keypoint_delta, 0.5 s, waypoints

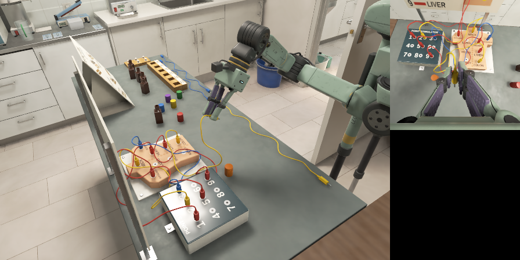R 26 425 640, -50 80 -32, -55 0 84, 13. Base. Camera 611, -4 60 80, 100 7 0

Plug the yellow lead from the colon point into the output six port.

R378512442537451422522450393 B500500500
